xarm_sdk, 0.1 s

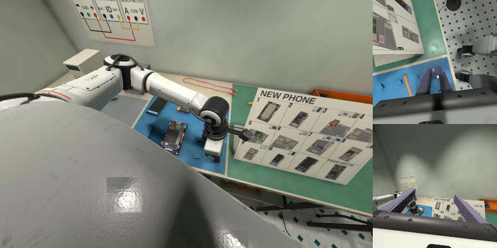R 315 -279 470, 69 72 -7, 67 -67 -31, 128. L 366 49 33, 6 -23 -97, -97 -25 0, 22. Base. Head 35 53. Camera 131 43 524, 49 34 -80, 58 -82 0
right.set_servo_cartesian([314.7, -278.5, 469.6, -102.6, -71.3, -31.6])
right.set_gripper_position(850)
left.set_servo_cartesian([366.1, 48.7, 32.8, 180.0, -13.7, -75.5])
left.set_gripper_position(143)
base.move(0.0, 0.0, 0.0)
head.move(35.1, 53.5)

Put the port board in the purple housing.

right.set_servo_cartesian([314.4, -278.6, 469.7, -102.5, -71.3, -31.7])
left.set_servo_cartesian([357.1, 71.7, 55.8, 180.0, -13.7, -74.5])
left.set_gripper_position(127)
base.move(0.1, 0.0, 0.0)
head.move(35.0, 53.4)
